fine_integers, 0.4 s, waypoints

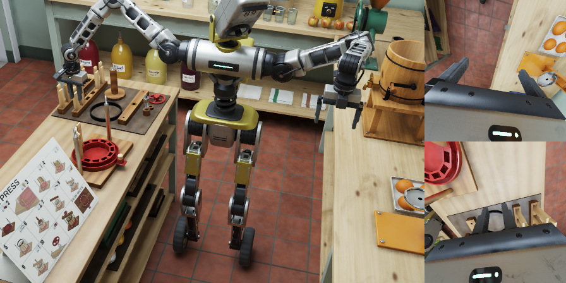R 112 -631 187, 1 0 -100, -9 -100 0, 28. L 364 424 428, 0 0 -100, 0 100 0, 110. Base. Camera 1697 251 1273, -79 -14 -60, -21 98 5
11224,-63135,18746,31374,-1340,100,2807,36371,42350,42791,3,31393,2,11000,0,0,0

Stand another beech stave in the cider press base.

11453,-63133,18728,31371,-1338,77,2807,36643,42359,42660,1,31416,-2,11000,-1441,0,-18
